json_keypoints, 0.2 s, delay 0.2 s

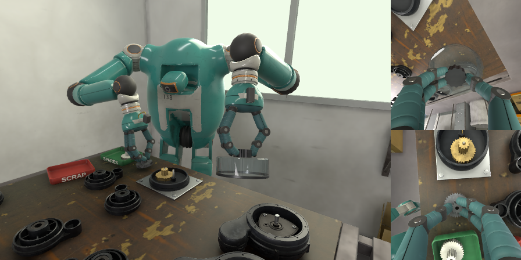R 454 -46 40, 16 28 -95, 87 -49 0, 7, tips 0 -13 145, 12 9 146, -12 12 147. L 619 259 146, 35 2 -94, -30 95 -9, 29, tips 0 24 145, 12 -23 146, -12 -22 146. Base. Camera 1113 226 325, -95 -15 -27, -15 99 1
{"right": {"points": [434.8, -79.6, 153.6, 442.1, -39.8, 39.9, 465.5, -52.9, 40.0], "thumb": [0.0, -13.5, 144.8], "index": [11.5, 8.8, 145.9], "middle": [-11.5, 12.1, 146.7]}, "left": {"points": [577.9, 256.5, 258.9, 612.0, 282.7, 144.1, 626.9, 235.8, 148.5], "thumb": [0.0, 24.2, 145.0], "index": [11.5, -22.9, 146.2], "middle": [-11.5, -21.6, 146.0]}, "base": [0.0, 0.0, 0.000]}

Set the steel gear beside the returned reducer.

{"right": {"points": [435.2, -79.1, 142.5, 445.5, -40.9, 28.8, 463.0, -50.7, 28.8], "thumb": [0.0, -4.3, 140.9], "index": [11.5, 2.8, 143.6], "middle": [-11.5, 2.0, 142.6]}, "left": {"points": [577.6, 256.2, 259.4, 614.0, 275.6, 145.3, 624.5, 242.6, 148.4], "thumb": [0.0, -2.8, 133.8], "index": [11.5, -2.7, 138.4], "middle": [-11.5, -1.7, 138.5]}}
